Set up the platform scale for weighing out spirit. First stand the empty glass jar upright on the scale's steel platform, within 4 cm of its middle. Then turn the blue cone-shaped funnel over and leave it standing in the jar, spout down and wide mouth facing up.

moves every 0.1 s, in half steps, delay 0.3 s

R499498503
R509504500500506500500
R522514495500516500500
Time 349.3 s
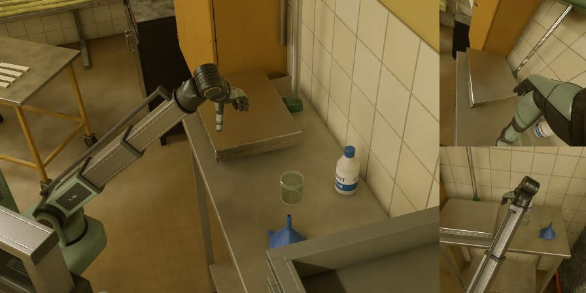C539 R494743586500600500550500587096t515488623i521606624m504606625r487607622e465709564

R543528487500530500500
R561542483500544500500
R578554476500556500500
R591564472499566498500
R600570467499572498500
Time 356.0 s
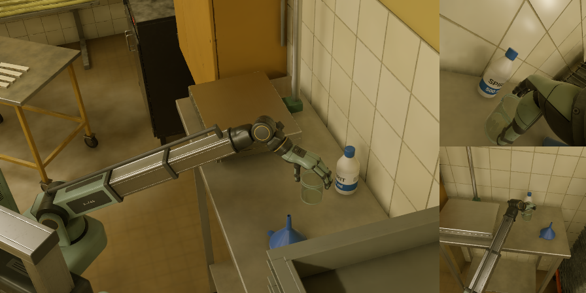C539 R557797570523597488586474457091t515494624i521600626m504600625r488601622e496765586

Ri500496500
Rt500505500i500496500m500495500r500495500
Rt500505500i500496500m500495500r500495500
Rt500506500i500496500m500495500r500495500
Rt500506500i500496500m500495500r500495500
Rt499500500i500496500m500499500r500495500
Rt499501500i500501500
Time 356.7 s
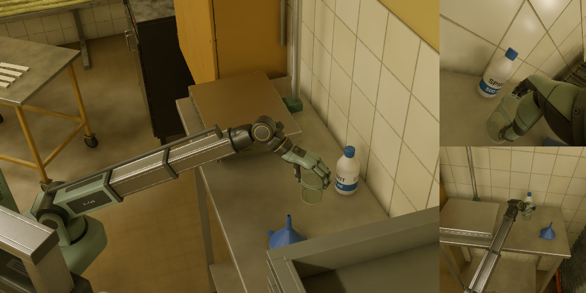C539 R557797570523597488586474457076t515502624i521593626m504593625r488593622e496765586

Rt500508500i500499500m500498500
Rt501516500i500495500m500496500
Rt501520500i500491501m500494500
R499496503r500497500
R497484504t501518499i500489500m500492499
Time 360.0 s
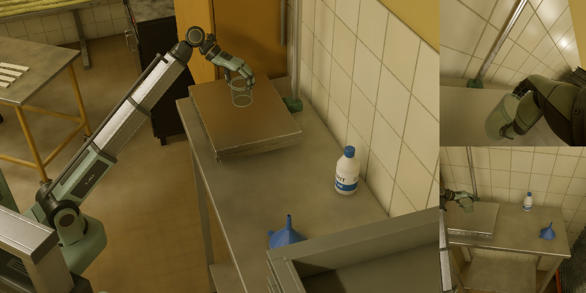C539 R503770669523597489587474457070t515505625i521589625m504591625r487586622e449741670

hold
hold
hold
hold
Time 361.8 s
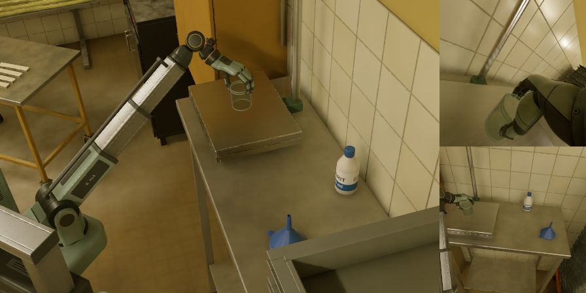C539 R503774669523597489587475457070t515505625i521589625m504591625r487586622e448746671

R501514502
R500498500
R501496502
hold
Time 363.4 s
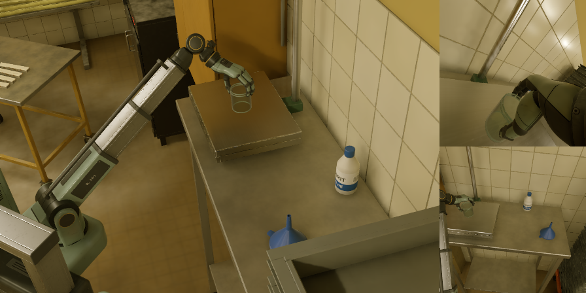C539 R503776669523597489587475457074t515503624i521591625m504593625r487587622e448748671

R501452497498500501500t500495500i500503500m500503500r500507500
R503426479496500502500t500498500
R507410452492502506500m500499500
R516414411487502509500
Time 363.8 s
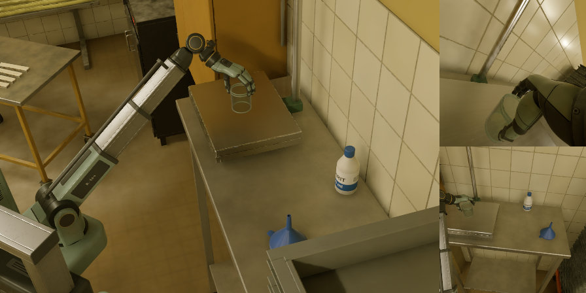C539 R503776670523597489587475457084t515498625i521597625m504597625r487595622e448747671

R522426375480504514500
R527438350478506518500
R527444336476506519500
R528444333476506519500
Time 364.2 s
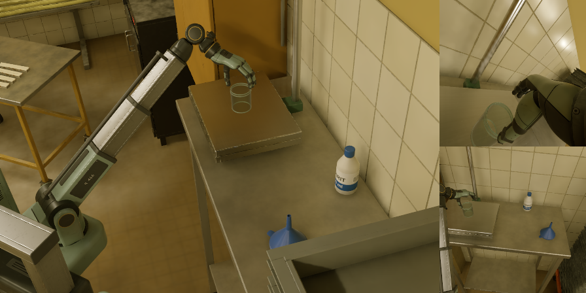C539 R504764664521597486587475458087t515496625i521598625m504598625r487598622e450736668

R528446333473506518500
R528446333473506518500
R528452333472506521500
R531462332471508522500
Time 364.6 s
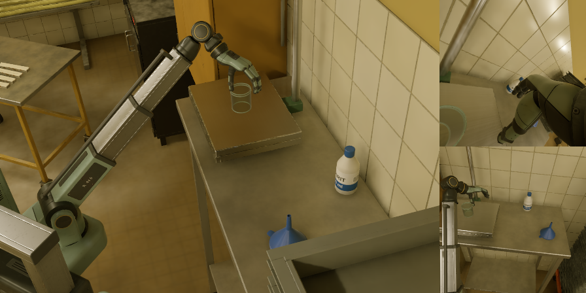C539 R507755639511596474588479458087t515496625i521598625m504598625r487598622e458727652

R536472332469508523500
R542488331467508523500
R547504332464508527500
R554526336463510528500
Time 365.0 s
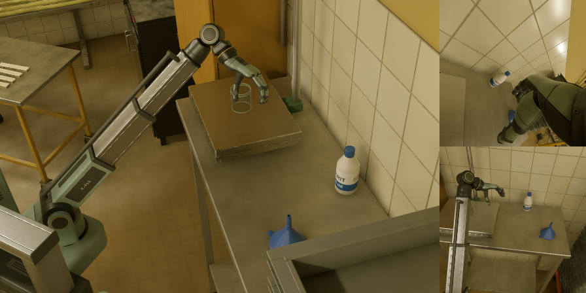C539 R511747613500592461589482458087t515496625i521598625m504598625r487598622e466720635

R558544340459510530500
R562562348457510531500
R565580355458510532500
R569596366456510533500
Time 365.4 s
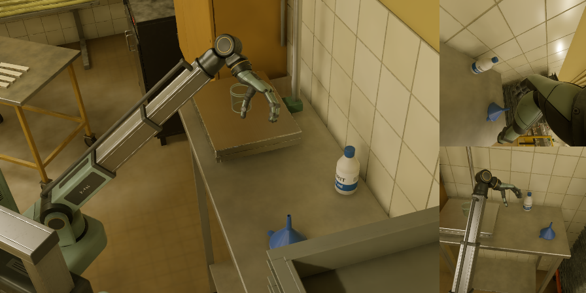C539 R517746586486583446589487457087t515496625i521598625m504598625r487598622e479721619

R571608374456510533500
R570620386455508532500
R570626395457508531500
R564624409461508529500
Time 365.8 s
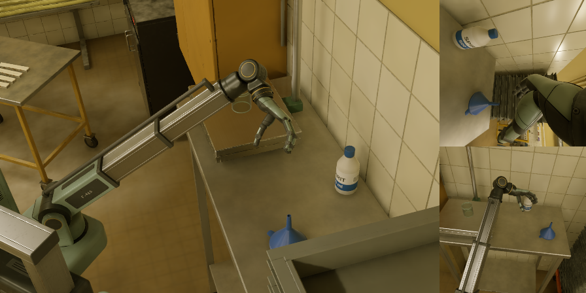C539 R526756562469566431588493454087t515496625i521598625m504598625r487598622e494736606

R557614422466508526500
R545594439472506521500
R536572455479504515500
R522546473487502509500
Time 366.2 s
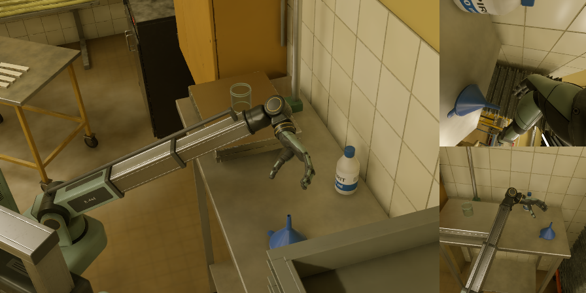C539 R537777542455540420587498450087t515496625i521598625m504598625r487598622e513766594

hold
hold
hold
hold
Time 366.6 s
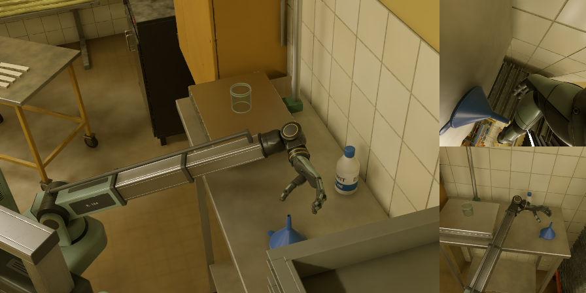C539 R542787535450527418585499448087t515496625i521598625m504598625r487598622e519777591

hold
hold
R497496504
hold
R498496505
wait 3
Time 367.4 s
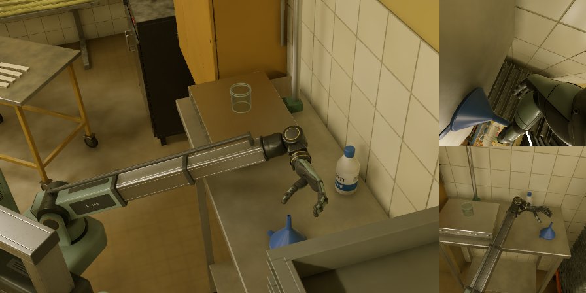C539 R543788534450526417585499448087t515496625i521598625m504598625r487598622e520779590

hold
R494500496t500503500i500496500m500496500r500497500
R489504488t500506500i500492500m500493500r500493500
R482508478t500509500i500490500m500490500r500491500
R478510471501500502500t500510500i500490500m500490500r500490500
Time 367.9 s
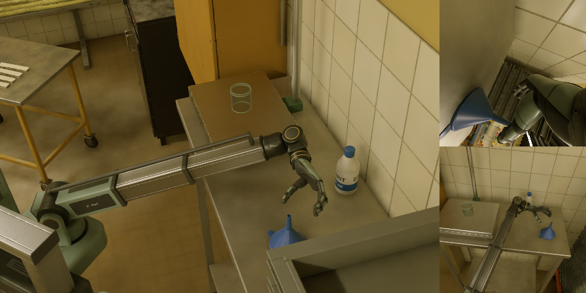C539 R543788535450526417585499448084t515497625i521596625m504597625r487597622e520779591

R475512463t500511500i500490500m500489500r500490500
R472514458t500510500i500490500m500489500r500489500
R472514458t500510500i500489500m500489500r500489500
R474512462t500509500i500489500m500490500r500489500
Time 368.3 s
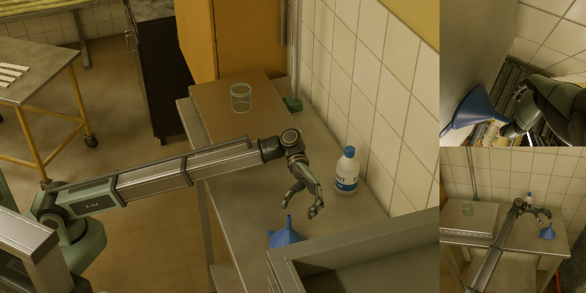C539 R540790530450526417585500448059t515509625i521583625m504584625r487584622e517780587

R478510471t500509500i500490500m500493500r500490500
R484506477t500509500i500495500m500495500r500495500
R488504486t500504500i500497500m500496500r500497500
R495500494t500500499i500499500m500499500
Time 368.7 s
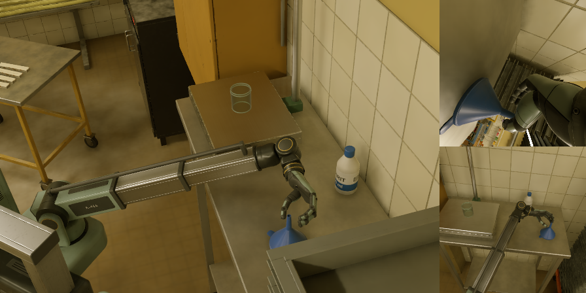C539 R536792525450526417585500448037t515520625i521571625m504572625r487572622e514782582

Rt500505498i500496499m500498499
Rt500502500i500499500m500499500r500499500
Rt500503500i500499500m500499500
Rt500508498i500496499m500498499
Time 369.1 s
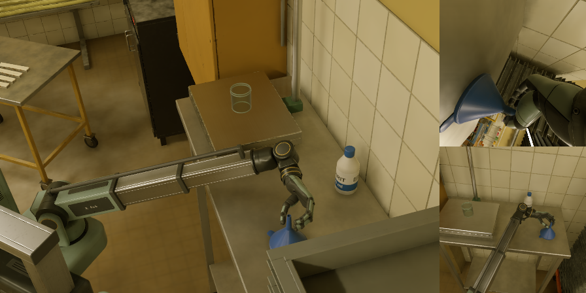C539 R535793522450526418585500448027t515525624i521566625m504568625r487568622e512783579

Rt499500500i500499500m500499500r500498500
Rt500501501i500497501m500496501r500495500
Rt500496501i500502501r500495500
Ri500502500m500495500r500494500
